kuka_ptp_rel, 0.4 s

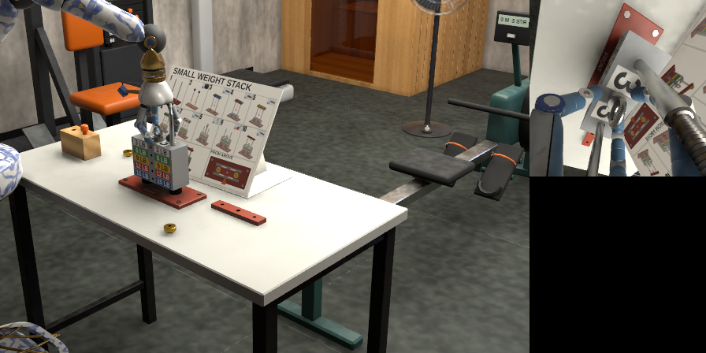R joints 45 32 3 87 -2 60 -40, 434 -351 158, 1 -1 -100, 100 -3 1, 41, tips 0 -31 146, 24 14 145, -24 14 146. Torso joints 512. Base. Camera -672 -1737 773, 68 62 -39, 67 -74 0

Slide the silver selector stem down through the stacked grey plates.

PTP_REL {A1 -0.06, A2 -3.24, A3 -0.02, A4 -5.08, A5 0.30, A6 8.29, A7 -0.21}
GRIP(11.1)
SET_thumb({thumb_x 0.0, thumb_y 18.6, thumb_z -5.0})
SET_index({index_x -22.9, index_y -13.7, index_z -8.9})
SET_middle({middle_x 23.6, middle_y -14.3, middle_z -9.3})
